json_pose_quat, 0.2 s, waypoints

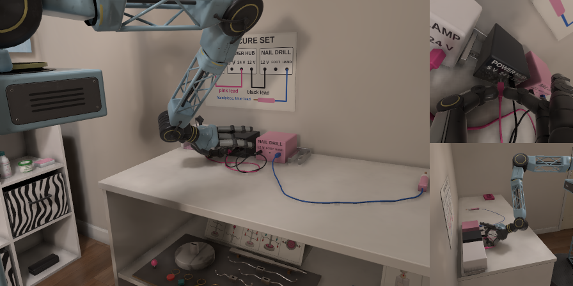R 824 165 38, 86 -19 -47, 14 -80 58, 6, tips 0 -17 158, 30 107 171, 0 12 160, -30 94 176. Base. Camera -128 -655 420, 70 66 -27, 68 -73 -4
{"arm": {"position": [0.824, 0.165, 0.038], "rotation": [0.232, 0.830, 0.214, 0.460], "gripper": 0.006, "thumb": [0.000, -0.017, 0.158], "index": [0.030, 0.107, 0.171], "middle": [0.000, 0.012, 0.160], "ring": [-0.030, 0.094, 0.176]}, "base": [0.000, 0.000, 0.000]}

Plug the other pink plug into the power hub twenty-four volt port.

{"arm": {"position": [0.826, 0.165, 0.038], "rotation": [0.232, 0.828, 0.216, 0.463], "gripper": 0.000, "thumb": [0.000, -0.009, 0.154], "index": [0.030, 0.108, 0.170], "middle": [0.000, -0.001, 0.153], "ring": [-0.030, 0.093, 0.177]}}
